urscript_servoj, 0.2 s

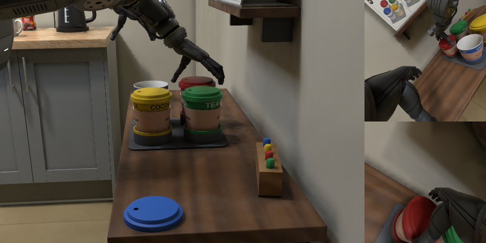R joints 102 -1 -113 73 -110 71 -83, 601 65 116, 1 1 -100, 97 -26 1, 81, tips 13 -24 96, 18 103 95, 3 103 97, -11 102 94, -24 98 78. L joints 121 88 -109 131 80 -66 32, 430 300 201, 0 0 -100, -97 26 0, 81, tips 13 23 96, 18 -102 96, 3 -102 97, -11 -102 95, -23 -97 78. Torso joints 662. Base. Camera 472 -1075 370, 7 95 -30, 100 -8 -1
servoj([1.7795, -0.0247, -1.9739, 1.2678, -1.9262, 1.2464, -1.4562]) # right
rq_move(0) # right
set_thumb([0.013, -0.024, 0.096]) # right
set_index([0.018, 0.103, 0.095]) # right
set_middle([0.003, 0.103, 0.097]) # right
set_ring([-0.011, 0.102, 0.094]) # right
set_little([-0.024, 0.098, 0.078]) # right
servoj([2.1066, 1.5289, -1.9022, 2.2950, 1.3888, -1.1447, 0.5597]) # left
rq_move(0) # left
set_thumb([0.013, 0.023, 0.096]) # left
set_index([0.018, -0.102, 0.096]) # left
set_middle([0.003, -0.102, 0.097]) # left
set_ring([-0.011, -0.102, 0.095]) # left
set_little([-0.023, -0.097, 0.078]) # left
set_torso([0.662])
set_base([0.000, 0.000, 0.0000])

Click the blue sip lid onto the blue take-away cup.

servoj([1.7794, -0.0248, -1.9739, 1.2669, -1.9259, 1.2462, -1.4568]) # right
set_index([0.018, 0.102, 0.096]) # right
set_ring([-0.010, 0.102, 0.094]) # right
set_little([-0.024, 0.099, 0.076]) # right
set_thumb([0.012, 0.024, 0.095]) # left
set_middle([0.003, -0.103, 0.097]) # left
set_ring([-0.011, -0.102, 0.094]) # left
set_little([-0.024, -0.099, 0.077]) # left
set_base([0.000, 0.000, 0.0003])
